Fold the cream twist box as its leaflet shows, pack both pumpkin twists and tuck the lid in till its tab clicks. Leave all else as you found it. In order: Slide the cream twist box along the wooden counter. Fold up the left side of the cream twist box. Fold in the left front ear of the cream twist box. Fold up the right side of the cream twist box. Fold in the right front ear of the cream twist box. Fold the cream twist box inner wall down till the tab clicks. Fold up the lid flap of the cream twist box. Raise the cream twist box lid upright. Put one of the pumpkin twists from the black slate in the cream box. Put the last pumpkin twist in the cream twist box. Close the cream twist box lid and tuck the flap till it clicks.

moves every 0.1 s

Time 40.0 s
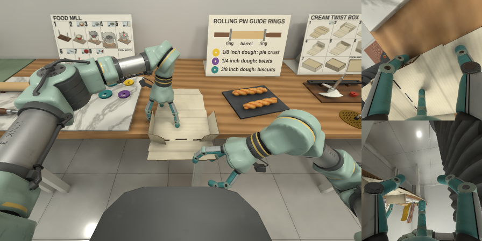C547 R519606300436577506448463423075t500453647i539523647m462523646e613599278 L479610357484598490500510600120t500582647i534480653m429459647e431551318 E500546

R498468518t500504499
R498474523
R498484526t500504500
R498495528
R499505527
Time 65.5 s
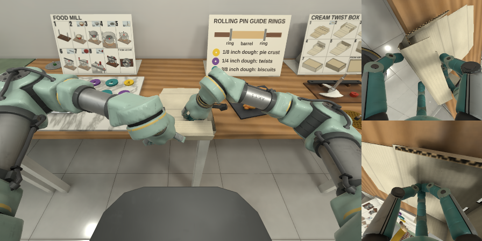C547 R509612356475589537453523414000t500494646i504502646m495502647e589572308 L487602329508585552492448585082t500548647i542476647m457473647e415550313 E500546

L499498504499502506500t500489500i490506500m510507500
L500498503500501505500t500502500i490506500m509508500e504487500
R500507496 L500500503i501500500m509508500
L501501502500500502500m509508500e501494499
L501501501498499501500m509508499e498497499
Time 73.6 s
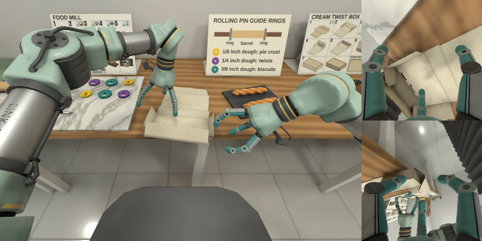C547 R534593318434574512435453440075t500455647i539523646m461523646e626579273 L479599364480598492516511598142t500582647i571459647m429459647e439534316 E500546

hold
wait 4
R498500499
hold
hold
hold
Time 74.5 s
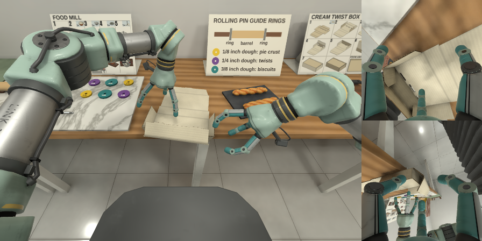C547 R534593318434574512436453440075t500455647i539523646m461523646e626579274 L480599364480598493516511598142t500582647i571459647m429459647e439534316 E500546

R494503496500499500500 L500517493498500503500
R489505493 L502531490497500506500
R489505493 L502537490497500507500
R492503495501499500500 L501530493
L499521495
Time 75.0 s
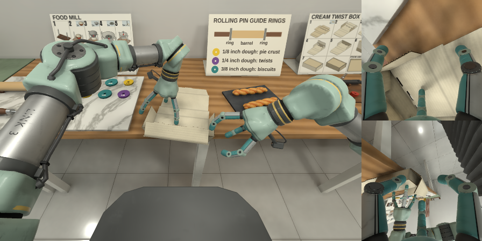C547 R531594317434574511436453439075t500455647i539523646m461523646e624580275 L480609362474596490515514598142t500582647i571459647m429459647e443539317 E500546

L499515496
R499500498500500500500 L498511496
L498511496
hold
R499501500
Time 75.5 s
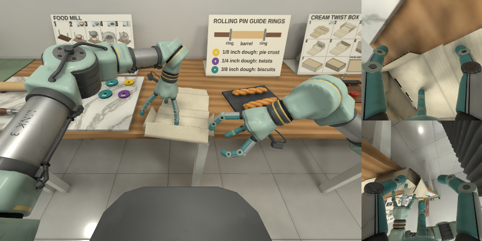C547 R531594317434574511436453439075t500455647i539523646m461523646e624581276 L480610363476597491515513598142t500582647i571459647m429458647e443541318 E500546

hold
Lm499502500
Li498502500
R499500499 Li484510506
Li484510505
Li483509504
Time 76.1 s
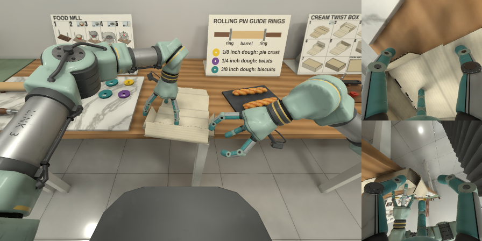C547 R531594317434574511436453439075t500455647i539523646m461523646e624581276 L480610363476597491515513598138t500582647i558467651m429458646e442541318 E500546

Li483509503
Li483509502
Li483510501
Li483510500
hold
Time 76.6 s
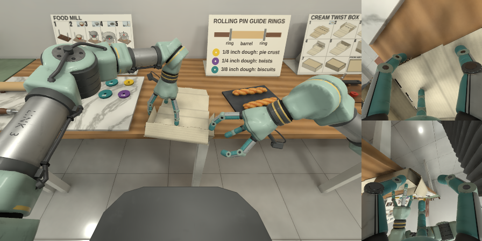C547 R531594317434574511436453439075t500455647i539523646m461523646e624581276 L480610363476597491515513598122t500582647i537479653m429458646e442541318 E500546

hold
hold
hold
Rt500497500i492495500m489506500
Ri490494501m488507501
Rt500497500i490494501m484509499
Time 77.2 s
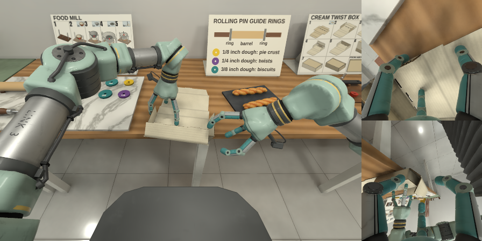C547 R531594317434574511436453439078t500452646i532519647m452528647e624581276 L480610363476597491515513598120t500581647i535480653m429458646e442541318 E500546

Ri490494500m486508498
Ri492495499m488507498
Rm491505499
Rm494504500
Rm495503500
Rm495503499
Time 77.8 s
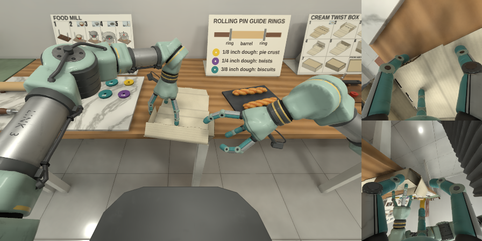C547 R531594317434574511436453439084t500452646i523513646m436537645e624581276 L480610363476597491515513598120t500581647i535480653m429458646e442541318 E500546

Rm495503499
Rm495503499
Rm495503499
Rm496502499
Rm496502499
R497503501m496502499
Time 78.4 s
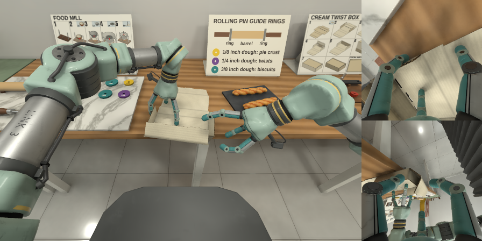C547 R531594317434574511436453439090t500452646i523513646m427542644e624581276 L480610363476597491515513598120t500581647i535480653m429458646e442541318 E500546

R493506503m496502499
R489513505m496502499
R487520505m496502499
R486525504m496502498
R487528503m497502498
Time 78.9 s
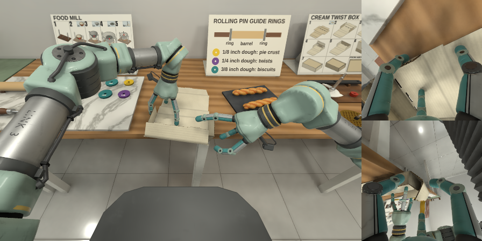C547 R527600319434574511437453439095t500452646i523513646m421545642e622584277 L480610363476597491515513598120t500581647i535480653m429458646e442541318 E500546

R485525504m498502499
R480518506
R480509511
R486502518
R494497523
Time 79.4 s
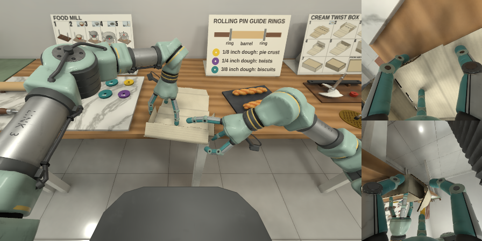C547 R521605323434574511437453439097t500451647i523513646m419547641e617588281 L480610363476597491515513598120t500581647i535480653m429458646e442541318 E500546

R501496526
R502496523
Rt500501500i497499500
R500499508t500502500i495497499
Rt500503500i492494499
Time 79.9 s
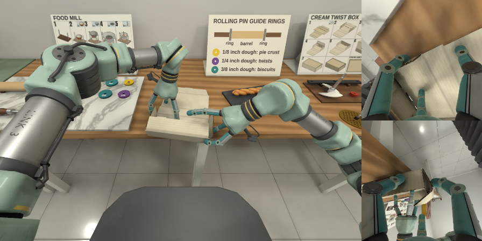C547 R522604330434574511437452439098t500452646i525515647m419547641e615587284 L480610363476597491515513598120t500582647i534481653m429458646e442541318 E500546

Rt500503500i490492497
Rt500503500i489491497
hold
hold
hold
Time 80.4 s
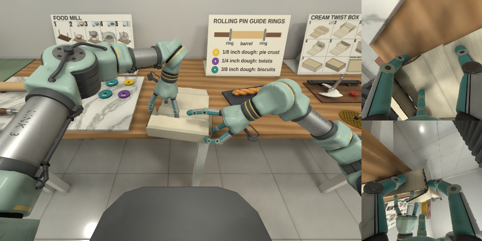C547 R522604330434574511437453439092t500454647i519511646m419547641e614587285 L480610363476597491515513598120t500582647i534481653m429458646e442541318 E500546

hold
hold
Rt500509500i506504500m507496504
Rt500515499i508506500m509494505
Rt500520498m516491508
Rt500520497i506504499m516490507
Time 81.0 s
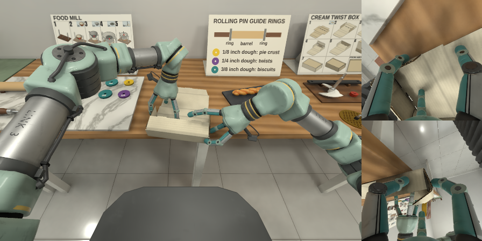C547 R522604330434574511436453439085t500464647i527517647m428542646e614587284 L480610363476597491515513598120t500582647i534481653m429458646e442541318 E500546

Rt500514497i501499499m516490506
Rt500508497i495493498m516490504
Rt500499498i491490499m517490503
Rt500492498m517491502
Rt500485499m517491501
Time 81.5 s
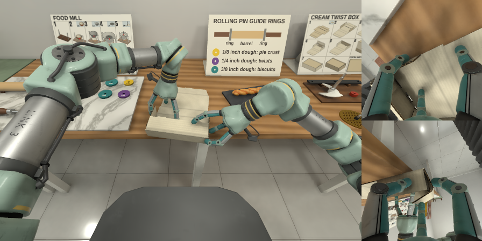C547 R522604330434574511436453439063t500466645i526514647m452527653e614587284 L480610363476597491515513598119t500582647i534481653m429458646e442541318 E500546

hold
Rt500499503m514492499 L499510496
Rt500506504m516490498
Rt500506502m516490497
Rt500508500m515490496
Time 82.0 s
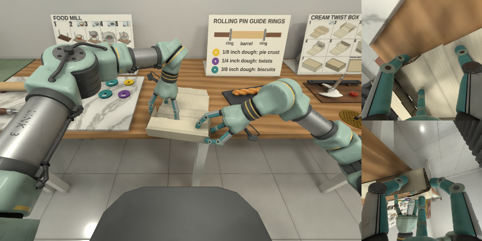C547 R522604330434574511436453439052t500459648i525512647m471517652e615587285 L480610363476597491515513598119t500582647i534481653m429458646e442541318 E500546

Rt500508498m510493497
Rt500509497i496497499m504497499
Rt500507496i496496499m499500500
hold
hold
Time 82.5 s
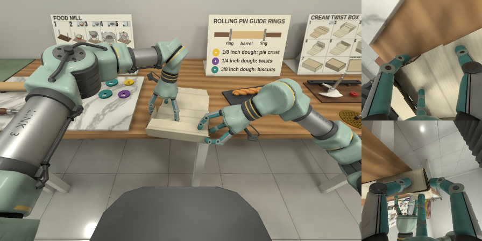C547 R522604330434574511436453439043t500466645i524512647m476513650e615587284 L480610363476597491515513598119t500582647i534481653m429458646e442541318 E500546

Rt500494503m503500497
Rt500491505m502501498
Rm502502498
Rt500493503m503501497
Rt500499501m505499497
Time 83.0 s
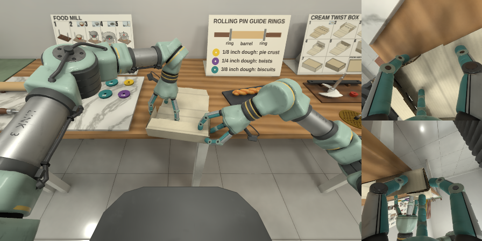C547 R522604330434574511436453439048t500457649i524511647m478514648e615587285 L480610363476597491515513598119t500582647i534481653m429458646e442541318 E500546

Rt500504498m506496496
hold
hold
hold
hold
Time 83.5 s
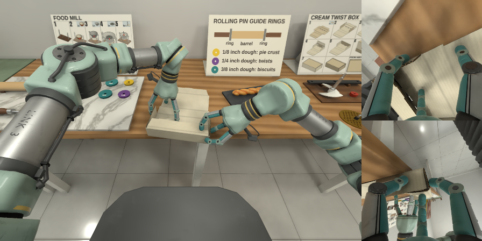C547 R522604330434574511436453439044t500459648i524511647m481512645e615587284 L480610363476597491515513598119t500582647i534481653m429458646e442541318 E500546

R499502500497503498500t500512497i487495495m507495497
R500502500493507495500t500522493i476489488m518488491
R500502500490511493500t500529489i468484479m527484482
R500502499489512492500t500521492i472485482m524486485
R498502500491510491500t500511496i476487485m517492490 Li496502500
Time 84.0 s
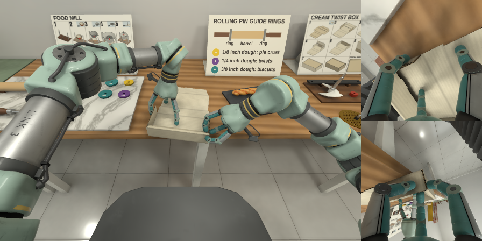C547 R523605330439579511428452450017t500479641i517509645m491501639e613585287 L480610363476597491515513598119t500582647i533481653m429458646e442541318 E500546

R496501499493507489500i477487484 Li495503499
R496501499495505488500t500506498i476488484m514496493 Li493504499
R496502499495504488500t500506497i475488483m515496492 Li492504498
R496502500494504488500t500506497i474489483
R496503500492504489500t500506497
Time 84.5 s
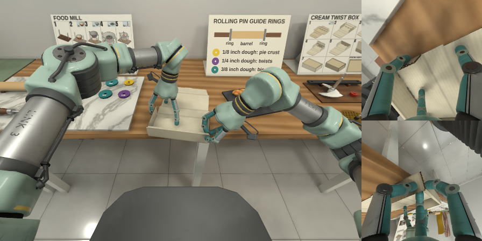C547 R523605330452588508418459460013t500481641i516506644m492499638e609579294 L480610363476597491515513598118t500582647i532482653m429459646e443541318 E500546

R496504501490505489500
R496505501489505489500t500505498m515498492
R495505502488506488500i475491483
R495506502486507488500i474492483m515499492
R494506502485508487500
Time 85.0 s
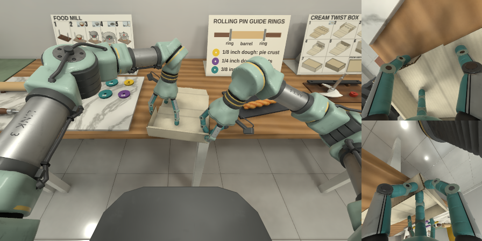C547 R522605330466594498410467471012t500482640i517505644m492498637e602572301 L480610363476597491515513598118t500582647i532482653m429459646e442541318 E500546

R494506502484508487500i473493483m514500494
R494507501486510488500t500504499i472494483
R494507500488511488500m513501495
R494506500490512488500i470496482
R494506499491513488500
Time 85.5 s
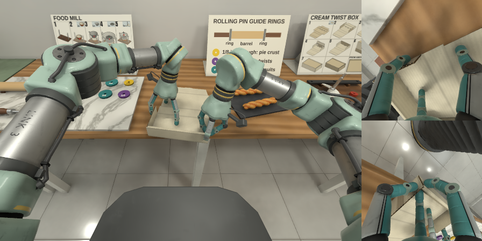C547 R521606331480597485403478489013t500482641i518503644m493498636e594567307 L480610363476597491515513598118t500582647i532482653m429459646e442541318 E500546

R494507499491514487500t500504498i469497482m512501496
R493507498492515486500
R494506498494512489500i468499481m512501497
Rt500503498i467500481
Ri467501481m510502498
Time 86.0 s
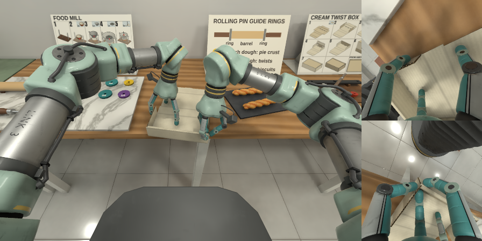C547 R521606330492597478400493507014t500481641i519501644m493497635e587563310 L480610363476597491515513598118t500582647i532482653m429459646e442541318 E500546

Rm510502499
Ri466502481
Rt500503499
R496504498i466503480m510502499 Li496502499m500501500
R498501499500500500500 Li500500501m500499500
R499499499i465504480 Lt500502500i501499500m499500500
Lt500503499i502499499m499500500
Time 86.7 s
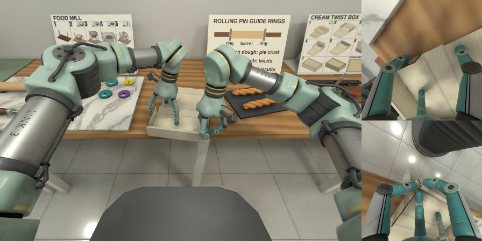C547 R521605330492597478400494507013t500482641i518502644m492498636e587562310 L480610363476597491515513598119t500582647i534482653m429458646e442541318 E500546

Rm511501498 L499505496t500505499i503498499m499500500
R497500500i465503479m513499496 L499496496t500503499i505496497
Rt501501499 L499483497500501501500t500501500i513492495m499501500
Ri465502478m511500497 L499469496502501497500t500498500i517490495
Rt500503499i475489483m514497493 L498466496503501494500t500497500i519489496
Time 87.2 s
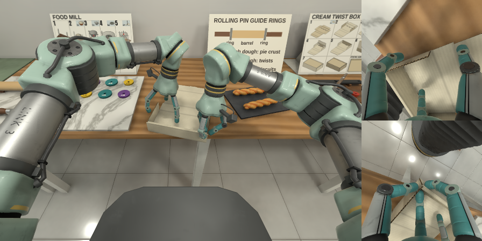C548 R521605330492597479400493507013t500483640i516507645m491500638e588562309 L481604362477597491516513598131t500584647i547473648m428459646e443538316 E500546

Ri475488482 L498475495t500498500i520488498m501500500
Li521488499
Rt500501500i478493486m512501496 Li516491499
Rt500496502i483498491m507504500 Li508495499
hold
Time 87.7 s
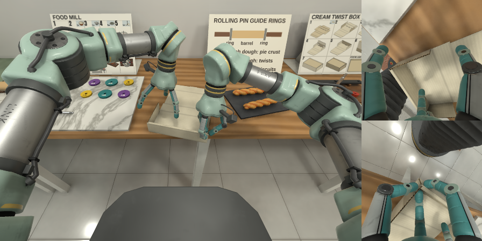C547 R521605330492597478400494507013t500482641i516504645m491498638e588562310 L480599362480598493517511598142t500583646i571459646m429459647e439534316 E500546

Rt500499500i480496488m509502498
Rt500505497i477492484m513499494 Lt500497500i498501500m502501500
Rt500507497i475491483m515498493 L499496498500501500500t500489500i491505500m509505500
Rt500505498 L499489499500503500500t500488500i489506500m510506500
Rt500500501i479494487m511501497 L499483497499504499500t500489500i490506500m510506500
Rt500496501i482496489m507503499 L499480494498505498500t500492500i490506500m509505500e513500501
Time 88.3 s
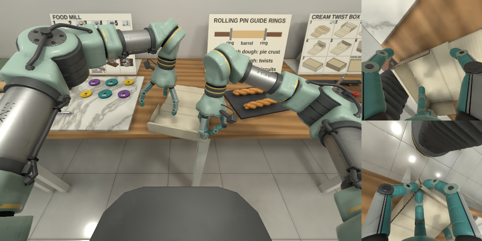C547 R521605330492597478400494507012t500483640i517503644m491498637e588562309 L480597362480598493519511598124t500570647i560465647m440465647e439532315 E500546

Rt500499500i479495487m510502497 L500483490497505497500t500494500i490506500m510506500
Rt500502499i478494486m511501496 L500487486496504496500t500495500i490506500m510506500
Rt500502499i479494487m510501497 L501492483494502496500t500495500i490506500m510506500
Rt500498501i483496490m507504499 L501495481493501495500t500493500i489506500m510506500
L501498480493500495500t500492500i489506500m510506500
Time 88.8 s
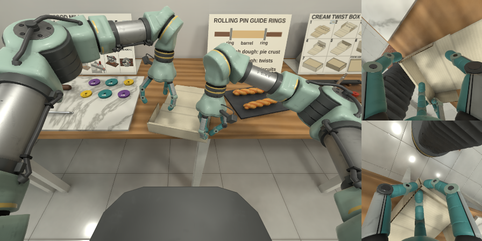C547 R521605330492597478400494507014t500482641i517503644m491498637e588562310 L481591358485598488524515596095t500561647i545474647m454474647e436529314 E500546

L501500479493500495500t500491500i490506500m510506500
Rt500497501i486498492m504505501 L501501479493499495500t500491500i496503500m509505500
Rt500499500i484496491m506504500 L502501479493499495500t500491500i496503500m504502500
Rt500502499i481495488m509502498 L501501479493499495500t500491500i496502500m504502500
Rt500506498i478493486m512500496 L501501480493500495500t500496500i498501500
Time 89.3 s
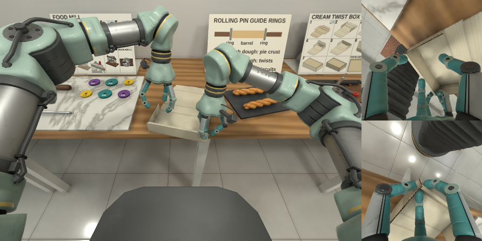C547 R521605330492597478400494507015t500479642i517504644m491498638e588562310 L482590351491597479525522594070t500547647i536480647m464479647e432531314 E500546

Rt500508497i475491483m514499494 L501501479493500495500t500493499i488506498m513507497
Rm514499493 L502501480493500495500t500495500i499500500m501501500
Rt500500499i478494487m510501497 L502502479493499495500t500495500
Rt500496501i482496490m507503499 L502503479493499495500i504498501
L501505479493500495500m497498500
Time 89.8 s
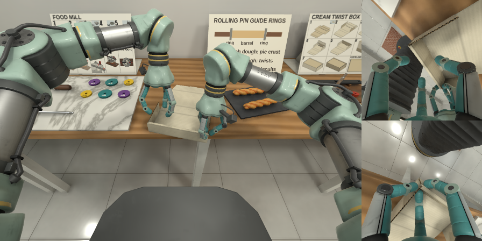C547 R521605330492597478400494507014t500482640i517504644m491498637e588562310 L482590344498595470526529592061t500540647i533481647m467481647e427533314 E500546

Rt500500501i480495489m509503498 L501508480493500495500
Rt500504499i478493486m511501496 L501514483495500496500
Rt500507497i475492483m514499493 L501519488
Rm514499494 L500522492
Rt500497501i482496490m507503499 L500522495
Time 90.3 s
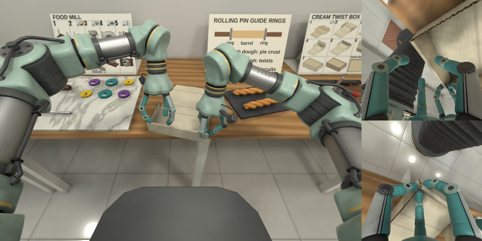C547 R521605330492597478400494507013t500483640i517503644m491498637e588562310 L483595339502593465527534590062t500539647i533481647m466480647e424539314 E500546

Ri483496490 L500520496
Ri482496490 L500520496
Rt500502499i479494487m510502497 L500520497
Rt500506498i476492485m513500495 L499520497
Rt500507496i475491483m514499493 L499520497
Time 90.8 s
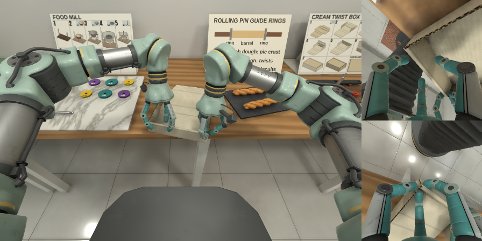C547 R521605330492597478400494507013t500482641i517503644m491498637e588562310 L483603338502593464528534590062t500539647i533481647m466480647e423544315 E500546

Rt500501500i479494487m511501497 L499520497
Rt500496501i483496490m507504499 L500516496
hold
Rt500499500i480495489m509503498 L500504497
Rt500499500i483496490m506504499
